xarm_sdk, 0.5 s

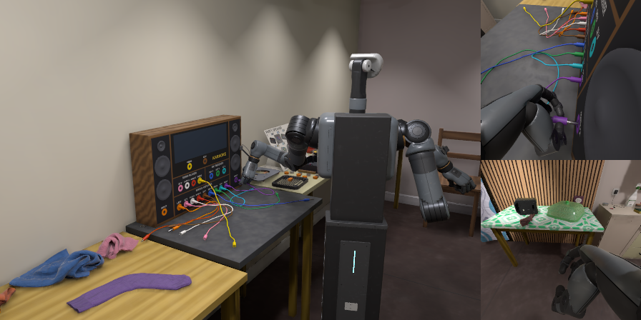R 309 -497 136, 48 -24 -84, -61 -78 -13, 10, tips 17 28 107, 26 65 109, 6 44 75, -13 40 67. L 544 560 48, 35 49 -80, 87 14 47, 0, tips 15 -35 108, 25 -57 109, 6 -45 63, -14 -43 56. Base. Camera -1494 157 702, 95 19 -25, 19 -98 -1
right.set_servo_cartesian([309.1, -497.3, 135.9, -171.1, -31.6, -43.0])
right.set_gripper_position(91)
right.move_thumb(16.9, 27.6, 107.4)
right.move_index(25.6, 65.0, 108.9)
right.move_middle(5.6, 43.7, 75.1)
right.move_ring(-13.1, 40.3, 67.0)
left.set_servo_cartesian([544.2, 559.6, 47.6, 149.6, -22.3, 111.5])
left.set_gripper_position(0)
left.move_thumb(14.6, -35.3, 108.0)
left.move_index(24.9, -57.5, 108.8)
left.move_middle(5.6, -45.3, 63.4)
left.move_ring(-13.6, -43.1, 56.4)
base.move(0.0, 0.0, 0.0)

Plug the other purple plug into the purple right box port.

right.set_servo_cartesian([308.8, -497.2, 136.0, -171.1, -31.6, -43.0])
right.set_gripper_position(90)
right.move_thumb(17.6, 27.3, 107.6)
right.move_index(25.9, 65.2, 108.9)
right.move_middle(5.6, 44.3, 75.3)
right.move_ring(-13.1, 40.0, 67.7)
left.set_servo_cartesian([546.0, 567.6, 49.4, 147.7, -23.9, 113.0])
left.set_gripper_position(2)
left.move_thumb(19.1, -48.8, 101.0)
left.move_index(23.9, -45.5, 102.1)
left.move_middle(5.6, -45.3, 63.3)
left.move_ring(-13.4, -42.4, 56.8)
